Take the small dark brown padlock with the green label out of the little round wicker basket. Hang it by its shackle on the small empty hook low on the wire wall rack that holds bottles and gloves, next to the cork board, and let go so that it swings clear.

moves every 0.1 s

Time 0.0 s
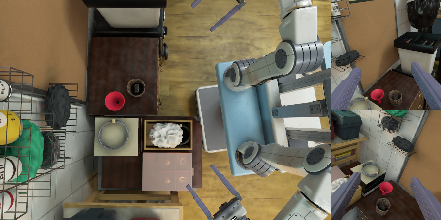C586 R529654332427538444436488576080e588631296 L526652213439519577579504562080e607631224

L500500500500500500495
L499502502
L498505504501500499494
L495511510501501498500
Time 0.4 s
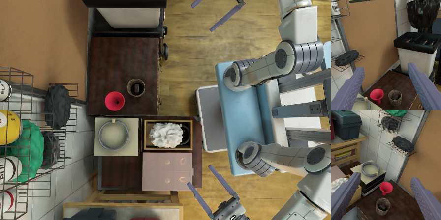C586 R529654332427538444436488576080e588631296 L526653214439519577579503562069e607631224

L492519515502501496495
L488528523502502494500
L485537530502501493495
L483544535500500491500
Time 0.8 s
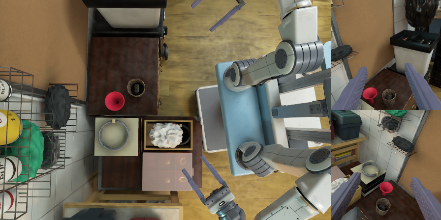C586 R529654332427538444436488576080e588631296 L521663222442521578580497560059e608631223

L482548538498498490495
L481550539496497489500
L481552539495495489495
L481553538493494488500
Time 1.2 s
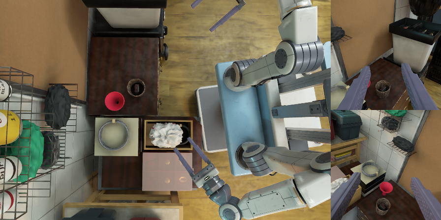C586 R529654332427538444436488576080e588631296 L515680235442531575577489563049e610631220

L482553538491492487495
L482554537490491486500
L482554536489490486500
L481554535489490486500
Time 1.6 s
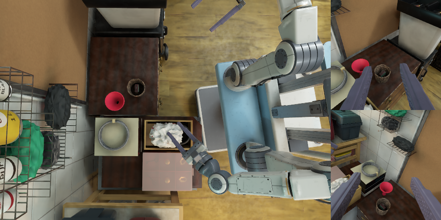C586 R529654332427538444436488576080e588631296 L508699248442549565568485572044e609631215

L481554535488489486500
L480553535487488486500
L480553535487487487500
L480553535487487489500
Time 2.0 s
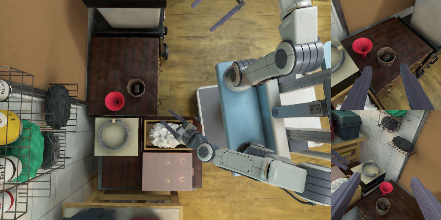C586 R529654332427538444436488576080e588631296 L501717260443567549555486583044e596630214

L480553535488486491500
L481549532489486493500
L483543528490487494500
L485538525491489497500
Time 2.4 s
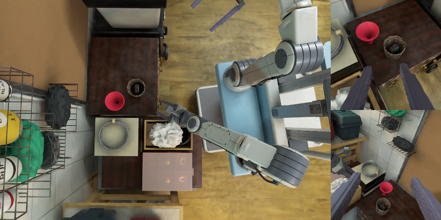C586 R529654332427538444436488576080e588631296 L494734271444577530540493591044e579634224

L484539526492489499500
L481543529493488500500
L479548532494487502500
L478550533495487502500
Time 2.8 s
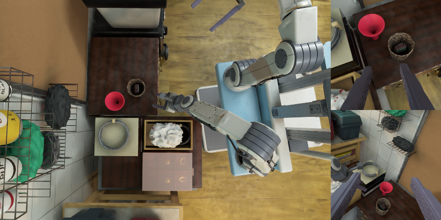C586 R529654332427538444436488576080e588631296 L488749281441579515526501597044e565642239

L479550533496488503500
L478550533498488504500
L478551532500490505500
L478552532501491506500
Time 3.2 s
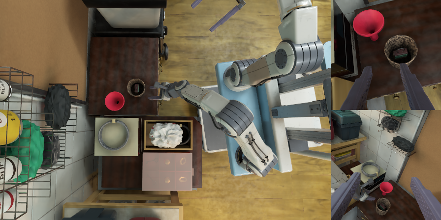C586 R529654332427538444436488576080e588631296 L480767292436577505512504599044e555658256

L478552530502492506500
L478551527503492505500
L480547522503493505500
L483540516503494504500
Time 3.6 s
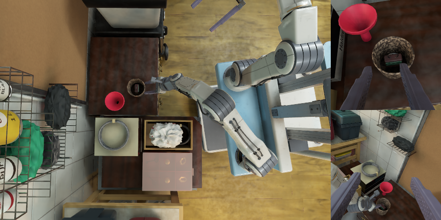C586 R529654332427538444436488576080e588631296 L473784301431573500503502600044e548677267

L488530510503496504500
L491521506
L495512503
L497505501501499501500
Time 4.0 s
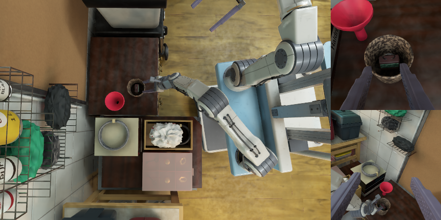C586 R529654332427538444436488576080e588631296 L470791303429571500500500600044e545687271

L499501500
hold
hold
hold
L495502501
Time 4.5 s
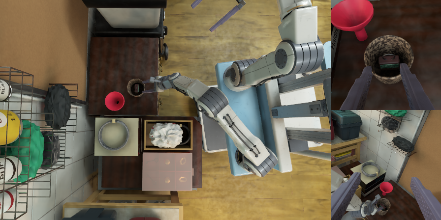C586 R529654332427538444436488576080e588631296 L470791303429570500499500600044e545688271

L489506503500501500500
L480514505
L474520505500501500500
L476521504
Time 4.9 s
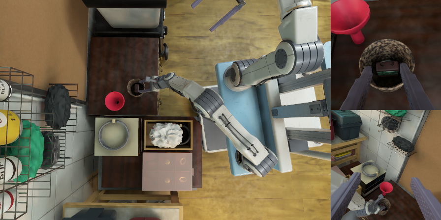C586 R529654332427538444436488576080e588631296 L463796304429571500500500600044e543694271

L482517503500501500500
L490509501
hold
L499501500
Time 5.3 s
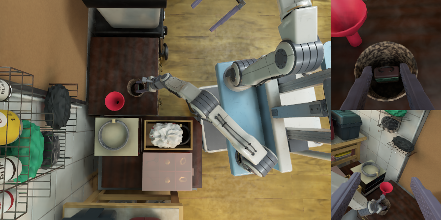C586 R529654332427538444436488576080e588631296 L459800304429571500501500600044e540700270

hold
hold
L499502501
L498505501
L495510500
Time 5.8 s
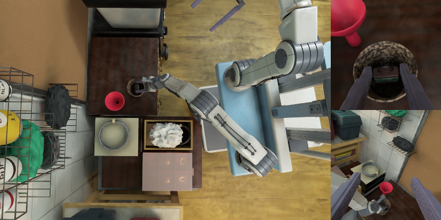C586 R529654332427538444436488576080e588631296 L459801305429571500501500600044e540701270

L493513500
L493513500
L495510500
L497505500
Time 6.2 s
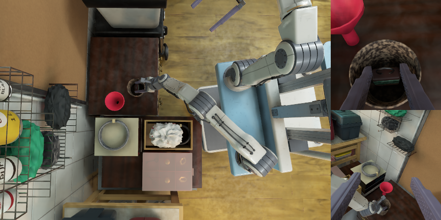C586 R529654332427538444436488576080e588631296 L457805305429571500501500600044e539706270

hold
hold
hold
L500500500500500500460
L500500500500500500460
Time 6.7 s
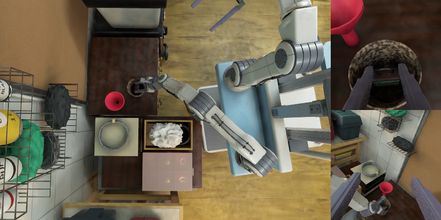C586 R529654332427538444436488576080e588631296 L457805305429570501501500600031e539707270

L500500500500500500469
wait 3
L500496500
L500490500
L499479500500501500500
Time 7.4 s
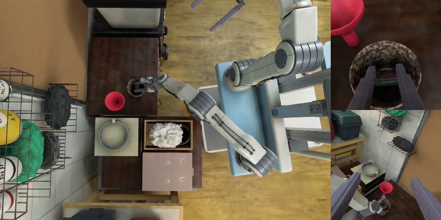C586 R529654332427538444436488576080e588631296 L457803305429571501501500600031e539706270

L499469500501501501500
L498457497501502502500
L498448494501502502500
L495441488501502503500
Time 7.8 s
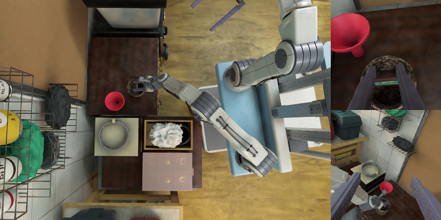C586 R529654332427538444436488576080e588631296 L456789303428569503503499600031e540694268

L493439483501502503500
L491440478501502503500
L489441473501502503500
L487443469502502504500
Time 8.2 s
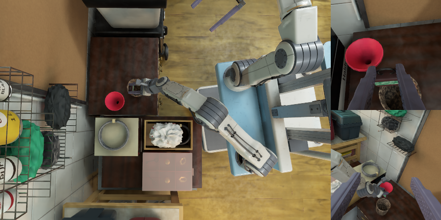C586 R529654332427538444436488576080e588631296 L453768296426566506506497600031e542677260

L486445466502502504500
L485447464502502504500
L484449462502503504500
L483451460502503505500
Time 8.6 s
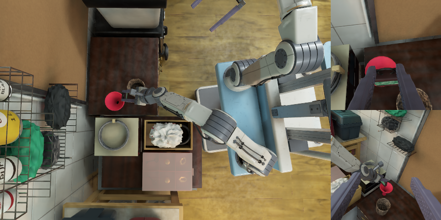C586 R529654332427538444436488576080e588631296 L448750283423562510509495599031e544663249

L482452459502503505500
L482453458502503504500
L482454458502504503500
L481455457502504503500
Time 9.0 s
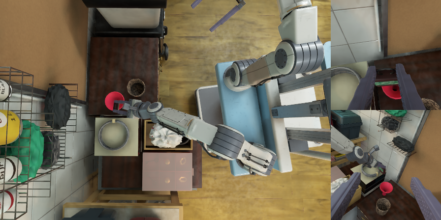C586 R529654332427538444436488576080e588631296 L442734269420559515514493599031e546654237

L481456456502503503500
L480457455501503502500
L480457454500502502500
L479459454
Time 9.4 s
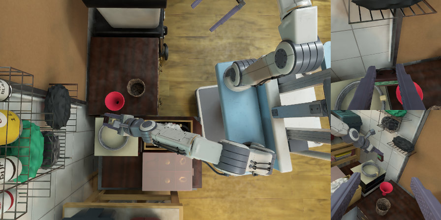C586 R529654332427538444436488576080e588631296 L435719253420556518517493598031e549649227

L478461454498500501500
L477463455497499500500
L477466455496497500500
L479471459495496500500
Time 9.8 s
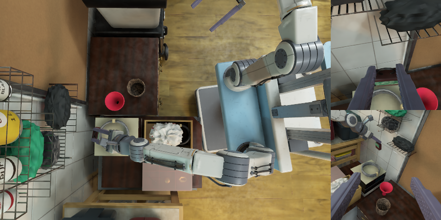C586 R529654332427538444436488576080e588631296 L428707238419557516516496599031e549648220

L481477465496496501500
L486484474497497501500
L490490482498497500500
L495495490
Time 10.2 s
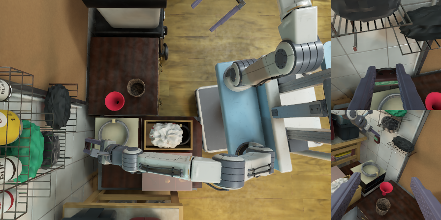C586 R529654332427538444436488576080e588631296 L423702229419557511512499599031e546649217

L498497496499499500500
hold
hold
hold
L498500497
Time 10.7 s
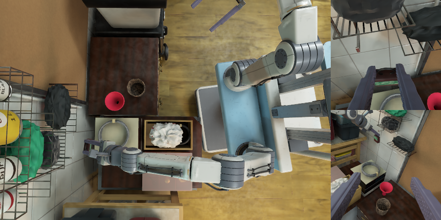C586 R529654332427538444436488576080e588631296 L423701228419557510512500599031e546650217

L496501493
L491503485
L486503478
L482504474
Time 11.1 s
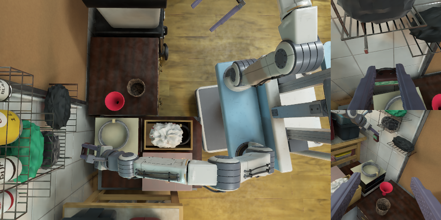C586 R529654332427538444436488576080e588631296 L419702223419557510512500599031e544651215

L480504476
L482503482
L486501490
L492500495
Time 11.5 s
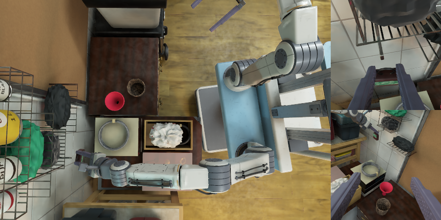C586 R529654332427538444436488576080e588631296 L414703217419557510512500599031e538657212

hold
hold
hold
L498498501
L495498501
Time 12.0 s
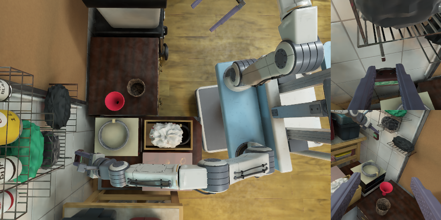C586 R529654332427538444436488576080e588631296 L413703217419557510512500599031e538658212

L493498501
L492500500
L490499500
L488499500
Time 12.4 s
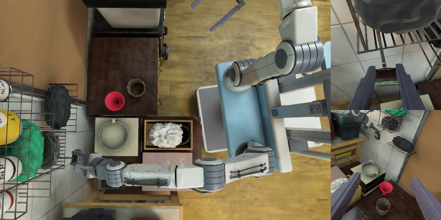C586 R529654332427538444436488576080e588631296 L410703217419557510512500599031e535661212

L488500500
L488500500
L489499500
L489499500
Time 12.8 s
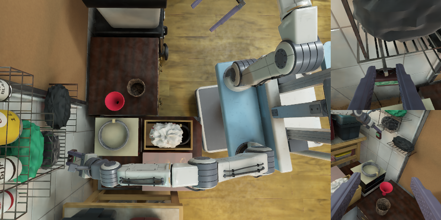C586 R529654332427538444436488576080e588631296 L406703217419558510512500599031e531666212

L492501500
L496504500
L499507500
L500509500
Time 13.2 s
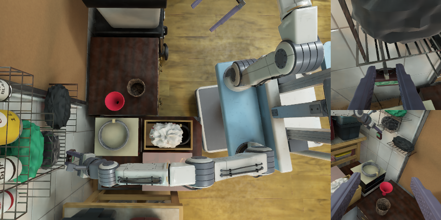C586 R529654332427538444436488576080e588631296 L404705217419557510512500599031e529669212

L500507500
hold
hold
hold
L500502500500501499516
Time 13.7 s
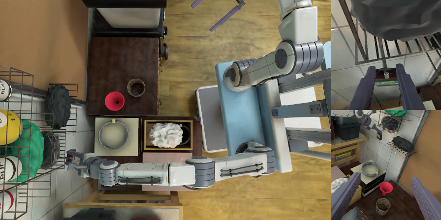C586 R529654332427538444436488576080e588631296 L404706217418557510512500599031e529669212

L501500500
L504499500
L509495500500500500500
L519492500
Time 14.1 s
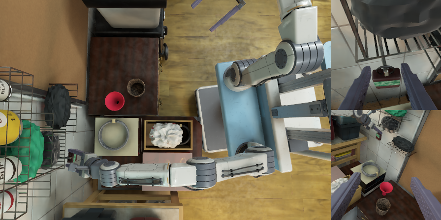C586 R529654332427538444436488576080e588631296 L406705217419557510513500599047e530667212

L528488500
L538484500
L543482499
L542483499
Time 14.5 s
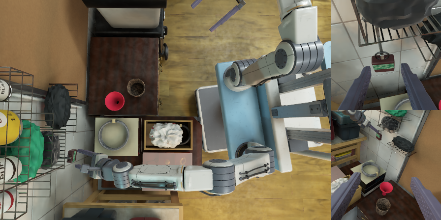C586 R529654332427538444436488576080e588631296 L418700217418557510512500599047e541654212

L537485499
L527489499
L518493500
hold
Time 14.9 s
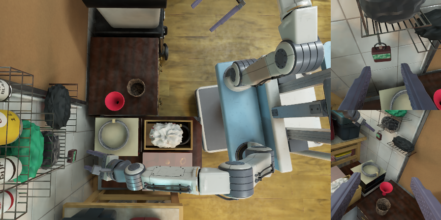C586 R529654332427538444436488576080e588631296 L427696217419557510512500599047e551646212

L504499500
hold
hold
hold
